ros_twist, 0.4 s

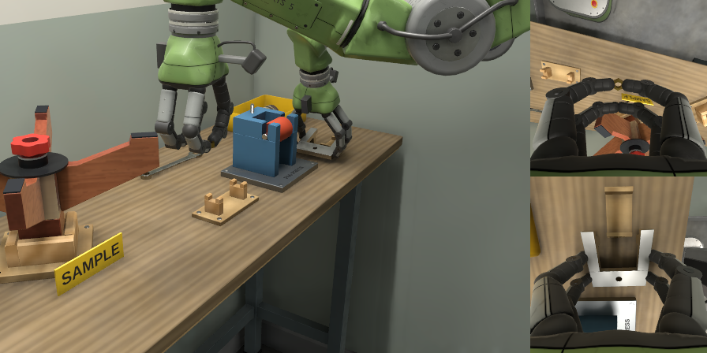R 438 -152 30, 0 -27 -96, -100 1 0, 81, tips 19 -49 146, 18 48 147, -18 48 146, -18 -49 146. L 390 353 181, 0 0 -100, -18 98 0, 8, tips 18 11 130, 18 -13 130, -18 -6 130, -18 6 129. Base. Camera -32 922 447, 45 -80 -39, -87 -50 3

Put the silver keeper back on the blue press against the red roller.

right_twist: {linear: {x: -0.001, y: -0.001, z: 0.163}, angular: {x: 0.06, y: -0.06, z: -0.41}}
right_gripper: {position: 0.066}
right_thumb: {thumb_x: 0.000, thumb_y: 0.000, thumb_z: 0.000}
right_index: {index_x: 0.000, index_y: 0.000, index_z: 0.000}
right_middle: {middle_x: 0.000, middle_y: 0.000, middle_z: 0.000}
right_ring: {ring_x: 0.000, ring_y: 0.000, ring_z: 0.000}
left_twist: {linear: {x: 0.000, y: 0.000, z: 0.000}, angular: {x: 0.00, y: 0.00, z: 0.00}}
left_gripper: {position: 0.000}
left_thumb: {thumb_x: 0.000, thumb_y: 0.000, thumb_z: 0.000}
left_index: {index_x: -0.003, index_y: 0.000, index_z: 0.000}
left_middle: {middle_x: 0.000, middle_y: 0.000, middle_z: 0.000}
left_ring: {ring_x: 0.000, ring_y: 0.000, ring_z: 0.000}
cmd_vel: {linear: {x: 0.000, y: 0.000}, angular: {z: 0.000}}
